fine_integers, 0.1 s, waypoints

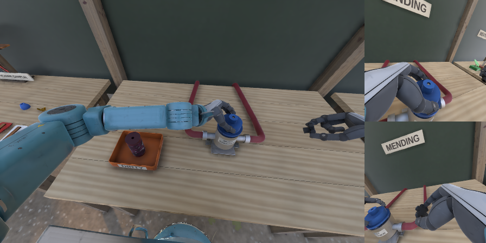R 445 -359 196, 17 80 -57, 98 -22 0, 17, tips 15 25 124, 15 67 126, 7 45 64. L 483 -131 160, -6 -80 -60, -100 9 -1, 65, tips 15 -9 124, 21 -88 125, 4 -89 126. Base. Camera 152 9 521, 65 7 -76, 11 -99 0
44512,-35879,19566,-18463,-14813,-9577,1660,1453,2453,12442,1489,6734,12554,662,4493,6367,48253,-13063,15978,15752,-17333,8033,6470,1488,-925,12441,2119,-8847,12535,365,-8944,12552,0,0,0

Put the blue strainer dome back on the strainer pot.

44510,-35894,19571,-18462,-14813,-9579,86,1579,3215,12324,1610,5841,12365,662,4392,6414,48253,-13063,15778,15754,-17259,7966,4966,1579,-3028,12227,2026,-7604,12526,516,-8049,12503,48,-26,4
